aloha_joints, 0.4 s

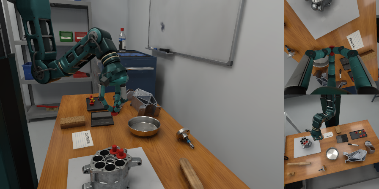R joints 26 -3 130 -14 -90 -161, 348 -156 176, 0 2 -100, -66 75 1, 6, tips 0 -10 151, 10 6 151, -10 6 151. Torso joints 708. Base. Camera 332 -762 427, 18 93 -31, 98 -17 3
[0.450, -0.057, 2.270, -0.243, -1.567, -2.818, 0.04, 0.000, -0.010, 0.151, 0.010, 0.006, 0.151, -0.010, 0.006, 0.151, 0.708, 0.000, 0.000, 0.000]

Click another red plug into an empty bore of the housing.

[0.772, 0.090, 2.077, -0.243, -1.511, -2.833, 0.16, 0.000, 0.014, 0.135, -0.020, -0.011, 0.126, 0.021, -0.012, 0.125, 0.708, 0.000, 0.000, 0.000]
